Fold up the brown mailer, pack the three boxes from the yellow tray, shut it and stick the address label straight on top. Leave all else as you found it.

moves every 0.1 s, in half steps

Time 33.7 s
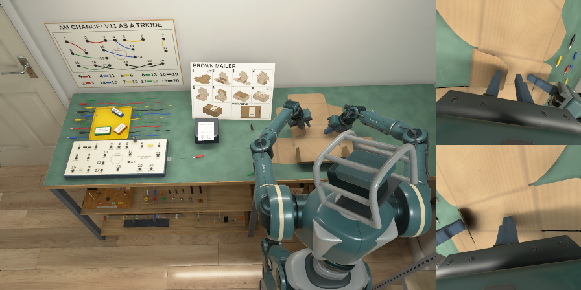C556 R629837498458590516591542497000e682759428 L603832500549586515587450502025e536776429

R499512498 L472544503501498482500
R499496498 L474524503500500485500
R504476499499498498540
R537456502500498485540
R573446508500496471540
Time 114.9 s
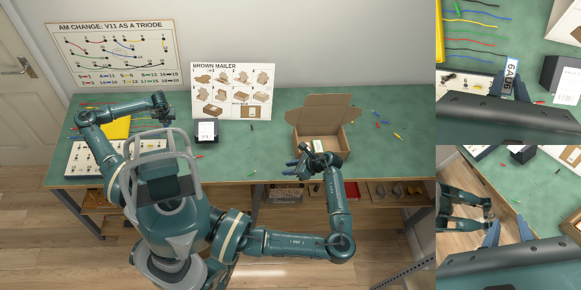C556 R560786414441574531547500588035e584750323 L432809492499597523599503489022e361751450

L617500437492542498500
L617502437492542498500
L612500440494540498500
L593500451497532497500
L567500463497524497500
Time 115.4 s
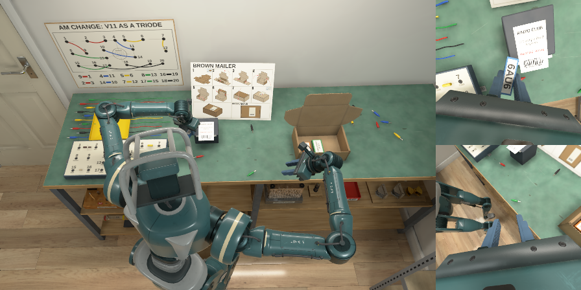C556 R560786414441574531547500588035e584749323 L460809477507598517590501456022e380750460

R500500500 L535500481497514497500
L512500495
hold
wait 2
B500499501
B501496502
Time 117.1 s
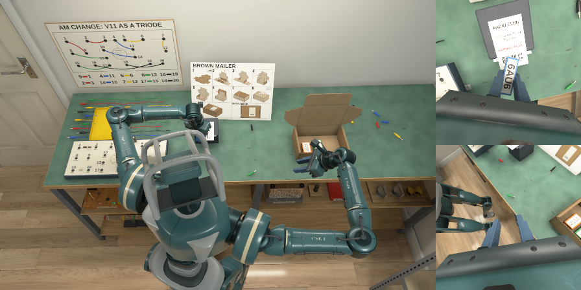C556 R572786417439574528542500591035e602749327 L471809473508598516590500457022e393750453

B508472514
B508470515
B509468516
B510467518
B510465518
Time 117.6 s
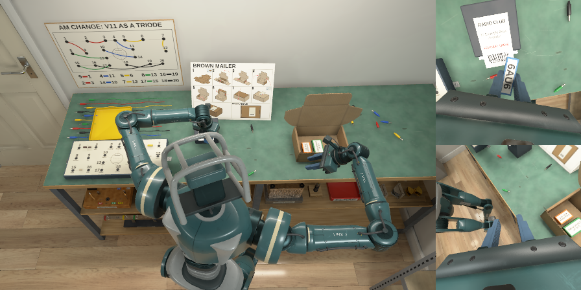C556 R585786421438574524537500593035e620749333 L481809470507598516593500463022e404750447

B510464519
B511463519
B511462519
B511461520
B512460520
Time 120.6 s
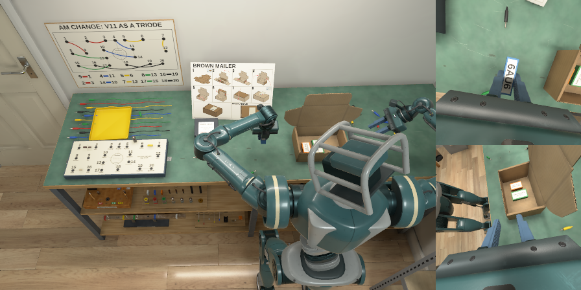C556 R659786461433574500500500600035e723749391 L544809469500598518600500500022e481750418

B503492505
B502495503
B501497501
hold
hold
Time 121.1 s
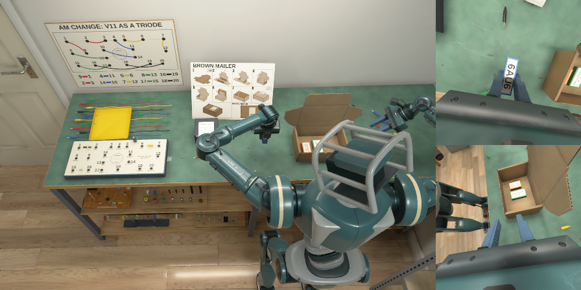C556 R660786462433574499499500600035e725749393 L545809469500598518600500501022e482750418

hold
L551498502
L605498502500498500500
L632498504
L628498503500498500500
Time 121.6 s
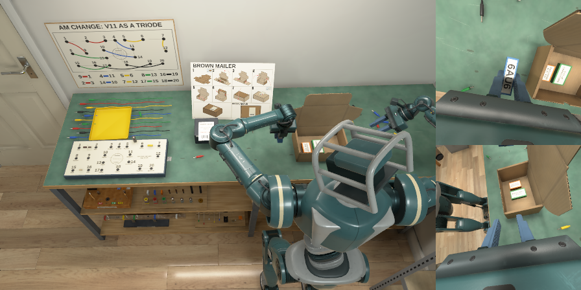C556 R660786462433574499499500600035e725749393 L566809470500598517600500502022e495750428

L624500502e603490556
L626500502e611496550
L626500504e611500540
L626502504e616502530
L626502504
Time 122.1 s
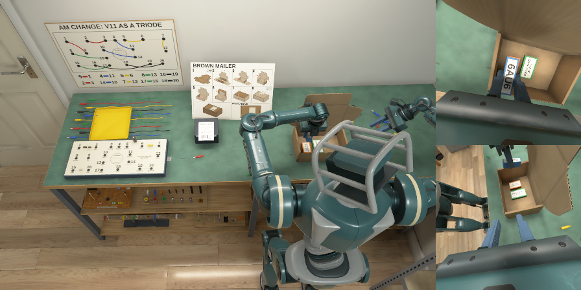C556 R660786462433574499499500600035e725749393 L600809471499599517600500502022e524749441

L626502504501500498500
L624506503
L617514504
L595536504
L562562503
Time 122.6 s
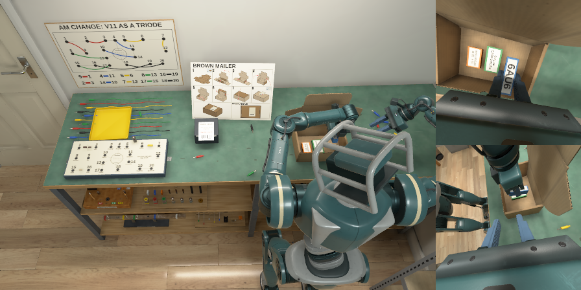C556 R660786462433574499499500600035e725749393 L627813471499599517600500503022e555753440

L530582504
L509590505
L499574502500500500500
L498552501500500500509
L498536499
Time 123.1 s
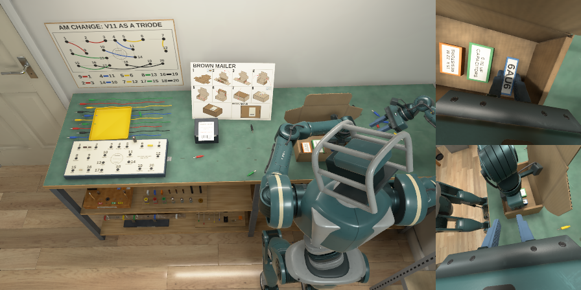C556 R660786462433574499499500600035e725749393 L631833471500599517600500503022e561764439

L498530499
L499524502
L499518502500500500513
hold
hold
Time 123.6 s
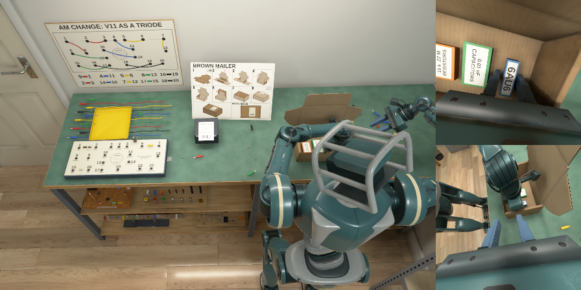C556 R660786462433574499499500600035e725749393 L631838472500599517600500502035e562767438

L501496498
hold
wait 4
L502500501
hold
hold
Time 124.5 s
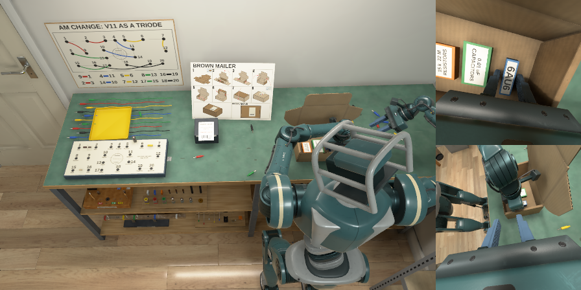C556 R660786462433574499499500600035e725749393 L631838471500599517600500502035e562767438

hold
L500454494
L498410485
L494388484
L488394484500502500500
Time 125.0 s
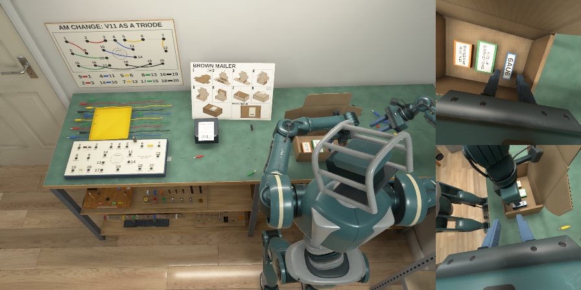C556 R660786462433574499499500600035e725749393 L631820469500598518600499502035e559758440

L472408488499512502500
L453422491499526502500
L433436494498542501500
L424446495498556501500
L420452496498560501500
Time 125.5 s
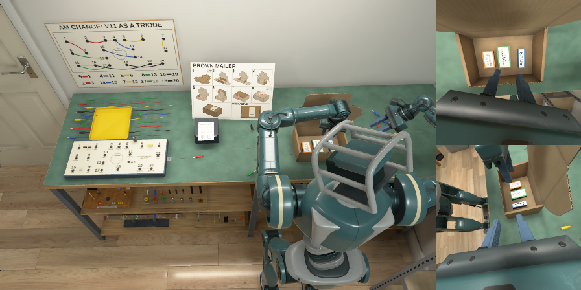C556 R660786462433574499499500600035e725749393 L617802467504599516596500473035e541747442

R498498506501500496500 L418452498499562502500
R494492536501500482500 L414452503499560502500
R487486567500498465500 L410454510498560501500
R483482584500498454500 L407458520498558501500
R484482587501500452500 L407458528499560502500
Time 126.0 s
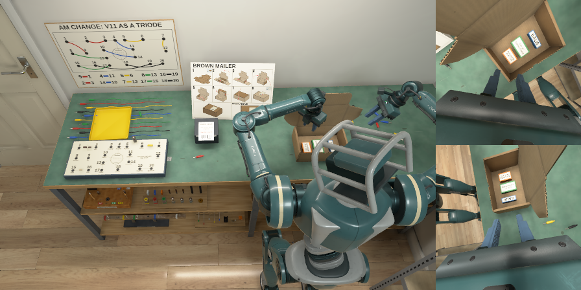C556 R658784474450587498498501600035e717743407 L594790469511599511568500427035e517744438

R485482585503500453500e415444588 L417462535499560502500
R485484583502500455500e406448582 L431468547499560502500
R488486571503500461500e413460565 L446474568499562502500
R492490550501500473500 L460478582499560502500
R497494526502500486500 L479482575499550502500
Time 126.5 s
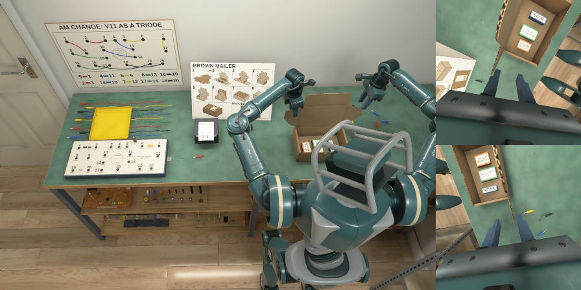C556 R654779494485599499498500600035e696732426 L576781486514599502515500401035e512744436

L490486559500536500500
R502500501501500498500 L497494532502520501500
hold
hold
hold
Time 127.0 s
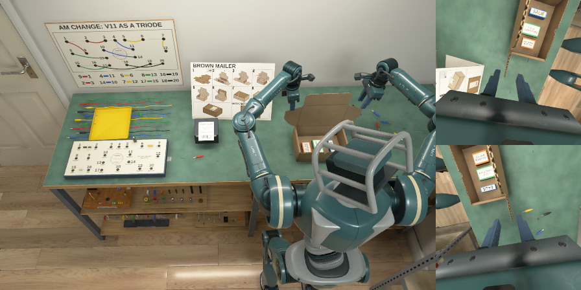C556 R654779494486599500498500600035e694731427 L576780491514599500502500400035e517743438

R501528504498500499496 L500528506498500501495
R502554509496500501465 L499554510496500501465
R502568507 L500568508
R501560502498504499500 L499562502498494499500
R499536487498524499500 L501536490498474499500
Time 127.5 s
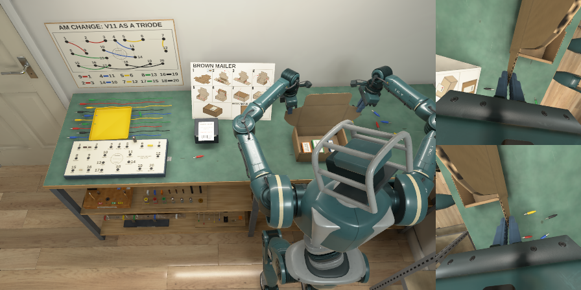C556 R655792495486599498501503600003e694737429 L576793492514599498506497400003e517749439

R498512479501546498500 L503512480500454500500
R495506472501558498500 L506502477499442502500
R493506473499562498500 L509502476499438502500
R491504474499562498500e513480483 L513502477498438501500
R486504475499562498500 L515502477498438501500
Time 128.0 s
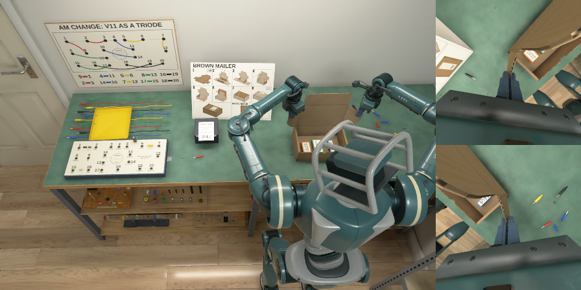C556 R653792488488599505551501586002e700734423 L578793486512599506555498417002e512749437

R484504477499560498500 L518502480498440501500
R481504478498560499500 L520502481498440501500
R480504482498560499500 L523502484498440501500
R477504485499562498500 L525502486498438501500
R475504487499562498500e482476503 L526502489498438501500e526484505
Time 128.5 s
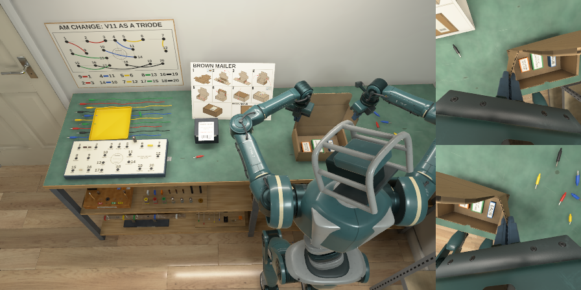C556 R648792484494599511589501546002e701730421 L583793482506599511591499459002e514747438

R474506489499562498500 L527502491498440501500
R473506492499562498500 L529502494498440501500
R472506494498560499500 L528502497498440501500
R473506499498560499500 L529502500496440499500
R473506501499558498500 L528502504496444499500
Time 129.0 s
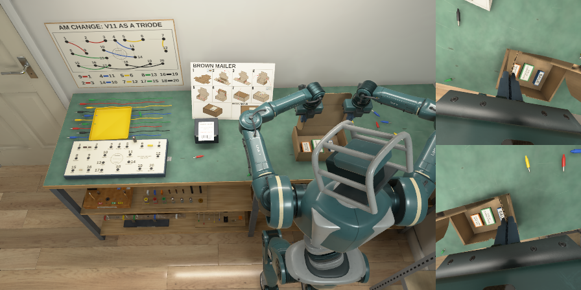C556 R641792482501599512600500492002e694725424 L590793480498599512599500513002e523743440

R479506502499546498500 L522502504498456499500
R487506503498530499540 L513502504498470499540
R496506501498508499540 L504502501499492498540
R504504499501488502539e508498494 L496502499501512496540
R517498499510468509500 L484498500511532491532
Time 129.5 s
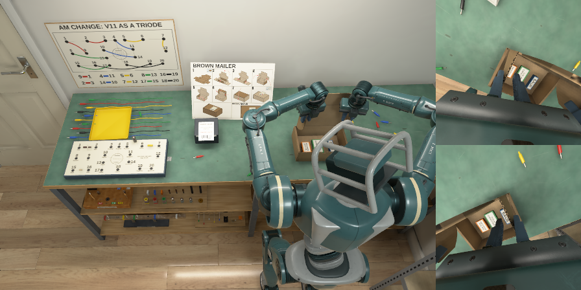C556 R640793482502599512598501482028e691723425 L592793481498599513597499524025e527743440

R527494499520454518500 L473494499521546485500
R529488502525450522500 L469490500524552480500
R526482503525448523500 L472486503525552478500
R521480506525448523500 L476480506527552478500
R519480507525448523500 L482478505526552480500
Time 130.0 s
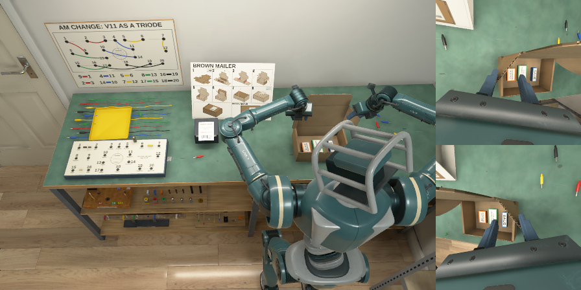C556 R646789483472592528594519530045e710731413 L585790481526592529595481475044e505747434

R516476509525448522500 L483476508526552480500
R515474513525450522500 L484476512527550478500
R514480516525450522500 L483480516527550478500
R513488520525448523500 L484488518526550480500
R510494524525448523500 L487494523526552480500
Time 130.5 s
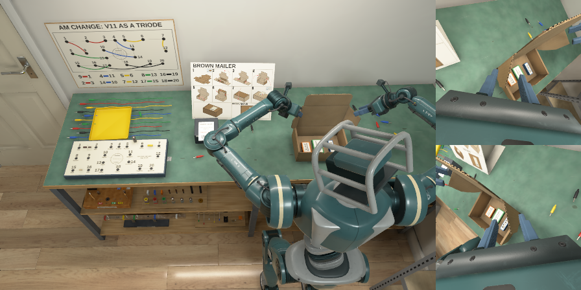C556 R650784487441576527564524573045e718743406 L581785485557577530568477430044e490756425

R509498526525448522500 L489498526526552480500
R509500527525446522500e486532527 L488500530527552478500
R508502529525446522500e474526541 L489502530527552478500
R506502529526448524500 L490504528526552480500
R506506529526450524500 L491508526526550480500
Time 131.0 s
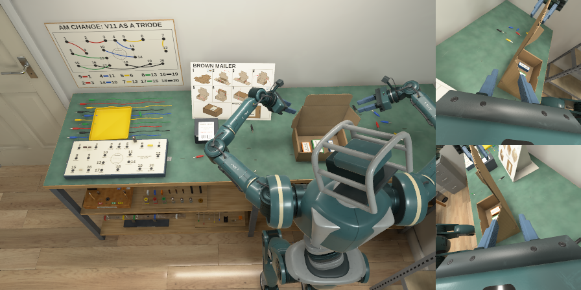C556 R653784494419557509519512597045e713751415 L578785492581558512524487404044e491768425

R503520528522456519500 L496520528524544482500
R499536527517466513500 L501538525518534486500
R493548519510482509500 L508548517512520493500
R490550507503494503500 L510548509
R493532502 L508532502
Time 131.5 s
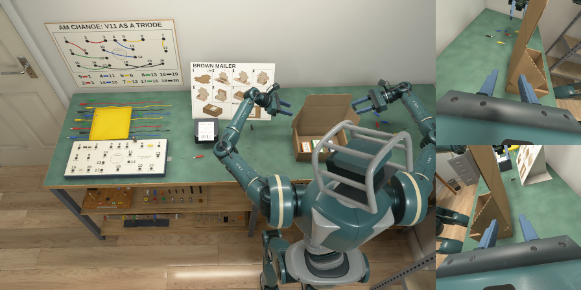C556 R651794499413550496497503600045e702760426 L579795497587550501502498400044e500776429

hold
hold
hold
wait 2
R496500493502502501500 L509498496500502500500
R490502485502504501500 L521498491502504501500
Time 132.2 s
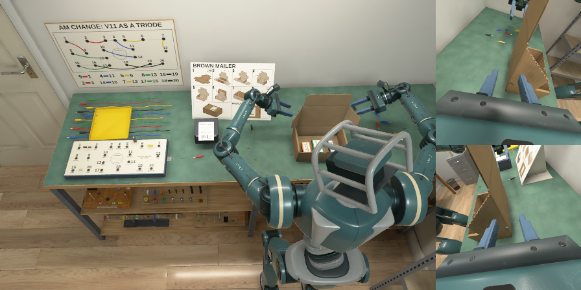C556 R651795499413550497498502600045e702761426 L580795497587550501502498400044e500777429

R480502476e527490477 L530498481
R471500471e523492477 L532498474
R464498473e517494484 L534500474
R460500479500500500490 L541500478500500500490
R457500492 L546502492
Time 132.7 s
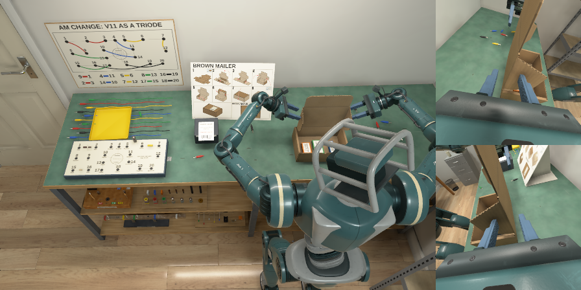C556 R643795492414550499499502600042e708759421 L588795491586550500501499400039e500777428

R455498504500500500460 L545498502498500499461
R469500508500500500465 L531500507
R484500504 L515500504
R493500502 L507498504
R494500500
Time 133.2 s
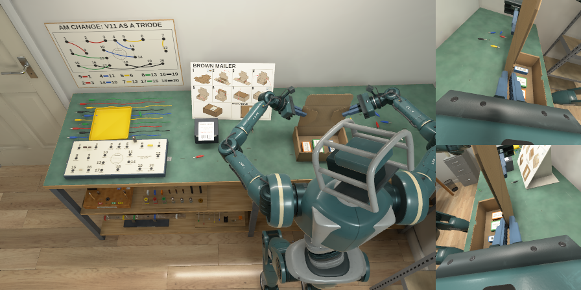C556 R637795493414550499500502600006e706759422 L595795492586550499500498400006e505776431

L505500504
hold
hold
R495502482522500502500 L504502485523498500500
R494506463545500502500 L503504466546498500500
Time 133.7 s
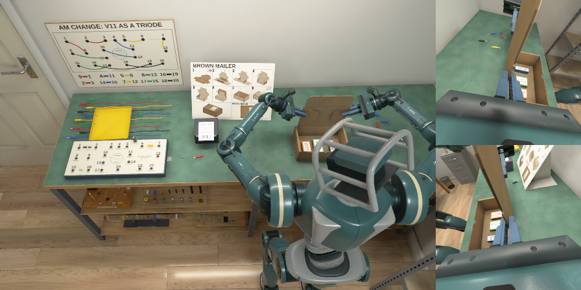C556 R637795491414550504499491600006e708760421 L595795490587550503499508400005e503777430

R495510451556500501500 L505510454556496499500
R495514453554500501500 L504514457556496499500
R494518455553500502500 L505520460556498501500
R495522457553500502500 L505524460554498501500
R495526459553498502500 L504528462554498501500
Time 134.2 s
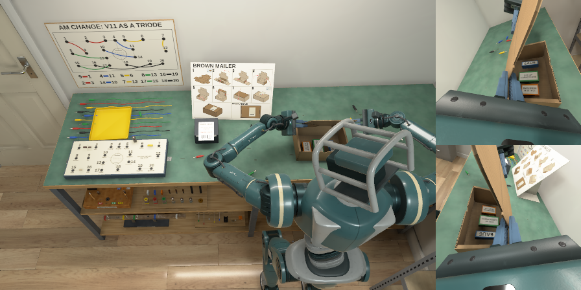C556 R637799480414542528500444583006e721764402 L595799478587542528500556417005e489783417

R494526463549498501500 L503528468550498499539
R494518476531500502500 L503518482531498500500
R498510491512500501500 L501506496513498499500
L492502500
L481508493
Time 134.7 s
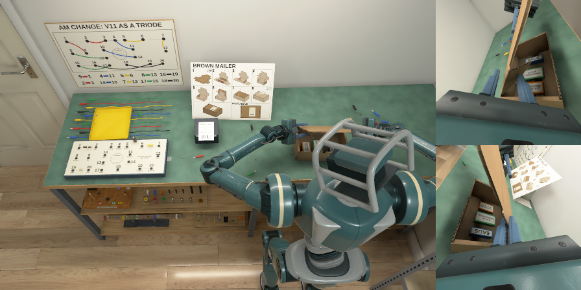C556 R637802476413536535500429571005e724767395 L594802474586535536501571429042e485786412

R500504500 L475508493
L470502496498500499503
L452482499495496503500
L443462503492490506515
L464442509485482510500
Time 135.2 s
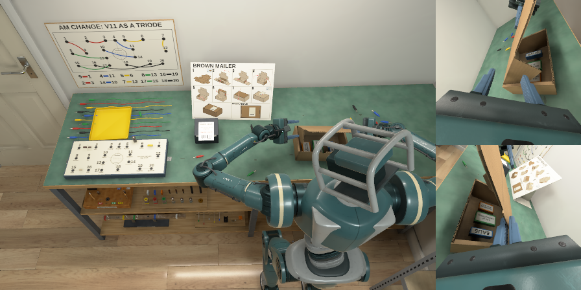C556 R637802476413536535500429571005e724767395 L583798474583539539503568426060e479781406

L492434512477476514500
L518434511472470519505
L538444504467464520500
L561454498465460521500e576454592
L580466489465458521500e603446599
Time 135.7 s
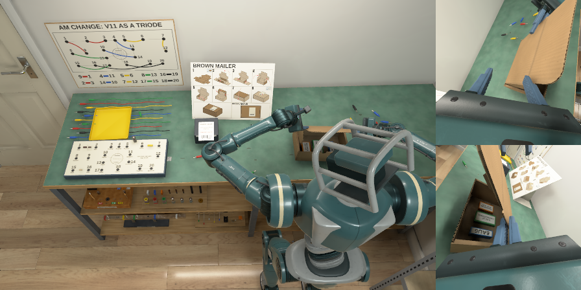C556 R637802476413535535500429570005e724767395 L590784475564562546514549414066e488769421

L594472485464458523500
L597474481464460523500
L592478482467462522500
L583484484472468519500
L583494486480476513500
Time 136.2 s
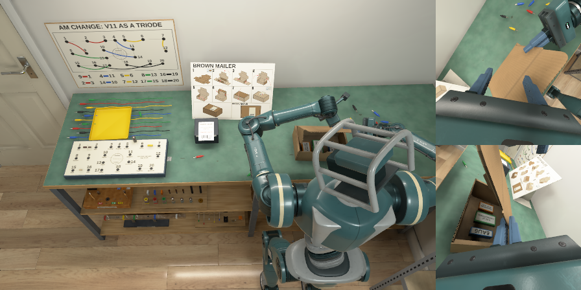C556 R637802476413535535500429570005e724767395 L616777471531586540539527412066e524754441

L591508486
L581524479498498501500
L545534465
L511544460
L500556465
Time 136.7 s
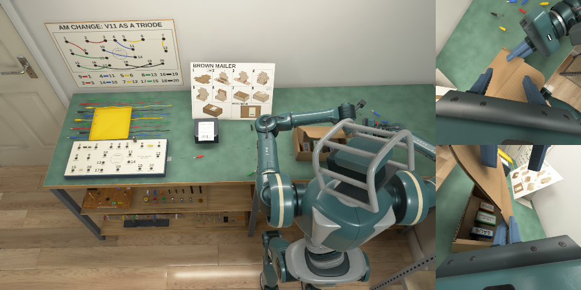C556 R637803475413536534498429570006e724767395 L629785464528587540542526413065e540754442

L500566479500502500505
L499570502
L500566523
L499560539498500501497
R498496499503502503500 L500552537501500502497
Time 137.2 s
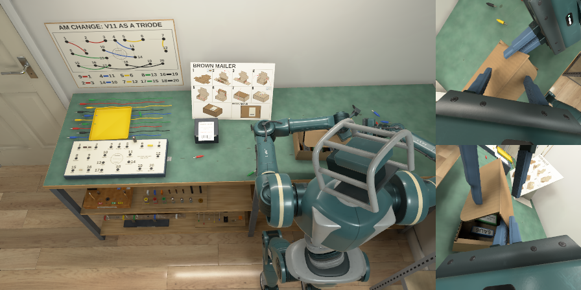C556 R637803476414537535499429570006e724767395 L629798466529588539542525413069e539761442

R498506491516500502500 L498544516509500505500
R499516481526498503500 L496538499515500506500
R500520479531498502500 L498536491514500508500
R500524479531498502500 L498534493514500508506
R499524481531498502500 L498534493516500509500
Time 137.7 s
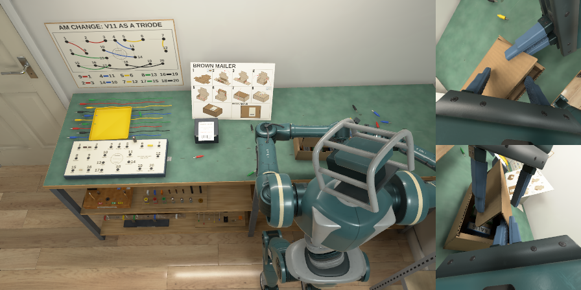C556 R637807473414526543500415552006e725772389 L629808466524585547540536415073e540765442

R500520485525498501500 L497526495515500506500
R500512492 L498514499
L497506503502498501500
L497502503
R501502496
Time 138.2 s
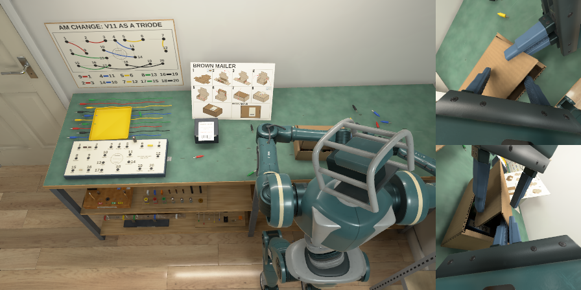C556 R637809472414522545499409542005e725776387 L629811465522582552539541418073e542766441

R501500496499498502539
R501498498
R506500500500500500500e500510494
R518508497e502512484
R537508486e508500471 L499502498500500500511
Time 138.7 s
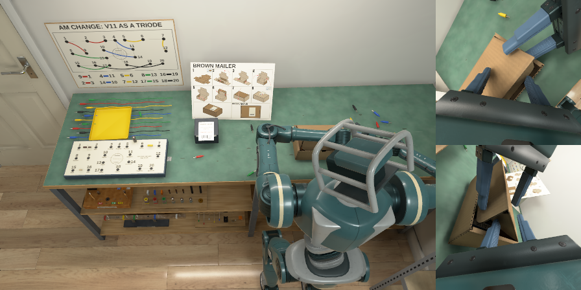C556 R639810471413521545500410543042e725777385 L629811465522582552539542418074e541766441

R565492475e516482450 L498504491
R573480471494502498495e521460448 L497506482500500500519
R559476483479506492500 L498506479
R537476500464510486494 L497510481
R525478507457514484500 L499520483
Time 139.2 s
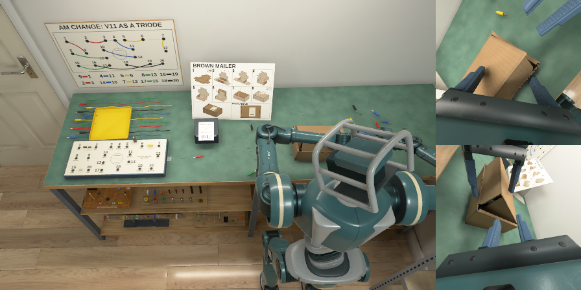C556 R653805467418535545496419558034e729767377 L628813461522582553539542418097e541767441

R520480510453516483495 L500532484
R519478514451516482500 L501536488
R518476517450518480494 L501536490
R520478518450518480500 L500536492
R520478516453518483497 L500534494
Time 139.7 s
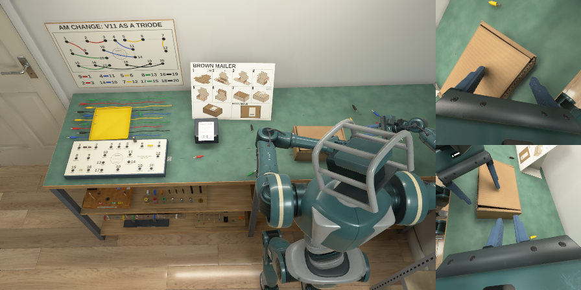C556 R658799470431563535496448585023e728764383 L628821459522582553539542418097e542771440

R517482513464516486500 L501528498
R510488509476510489500 L500518500
hold
hold
hold
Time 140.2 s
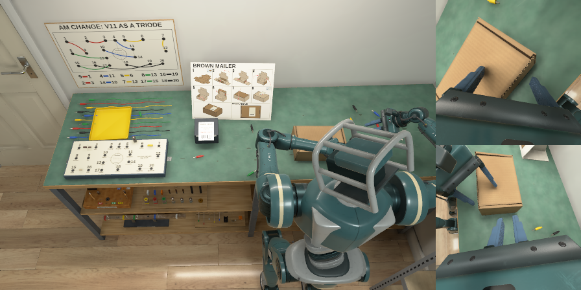C556 R660796472439574527499466594020e726766390 L628824458522581554539543419097e542773440

hold
L481466503
L454426508496502501480
L418422525500510506500
L392450536502520515472
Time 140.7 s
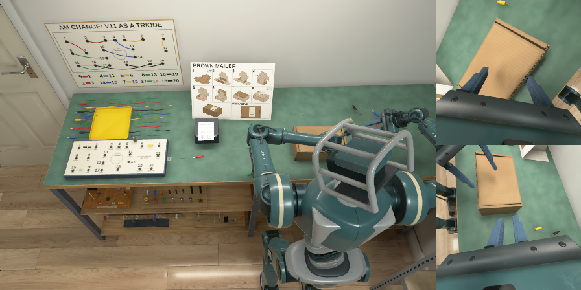C556 R660796472438574527499465594020e726766390 L616812461522582552533544417079e532767441

L379468545501522517500
R496502505496502499492 L377472545502520515476
R478516527490504491500 L376476544503518513500
R458530555485506481490e459520588 L376476544501518513481e391466453
R448538568482508476500 L377478545500518515500
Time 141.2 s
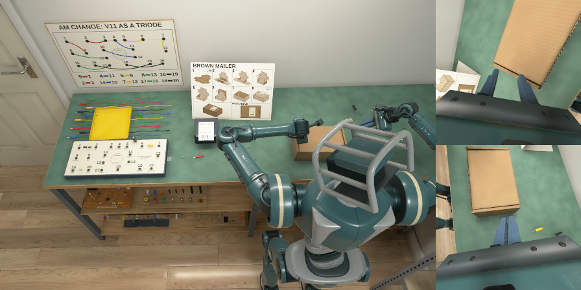C556 R656799477444579523500472596004e722768399 L587806472520584550513548413041e501758433

R448536566482510476495 L380478543502518515489
R459530551487508480500 L403482535503516511500
R471522538492506485500 L428486526502510509500
R486512521496504493500 L463492513501506504500
L489498503499502502500
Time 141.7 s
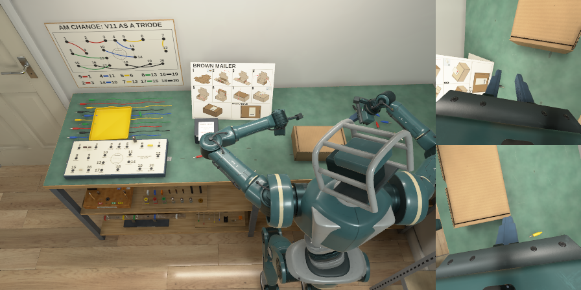C556 R646806490458589517502483598000e709770418 L565802480519585549498550413030e486754421

L500500500
R500500500500500500500
hold
R500500500
B495505500
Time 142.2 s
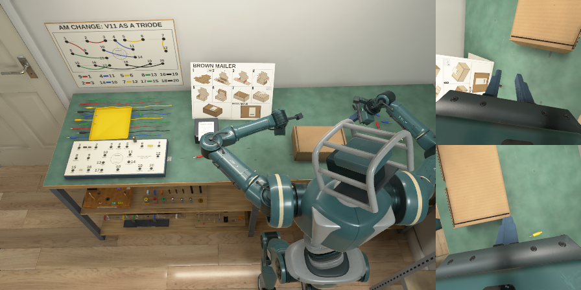C556 R646806490458589516502483598000e708770418 L565802480518585549498550413030e486754422

B486513500
B479521500
B477523500
B481519500
B489510500
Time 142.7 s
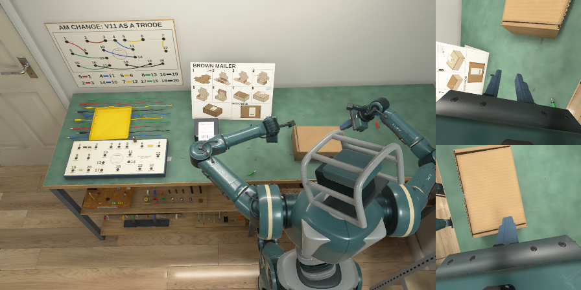C556 R637806480458589517502483598000e699770408 L555801470519585549498550413030e477754412

hold
hold
hold
hold
hold
hold
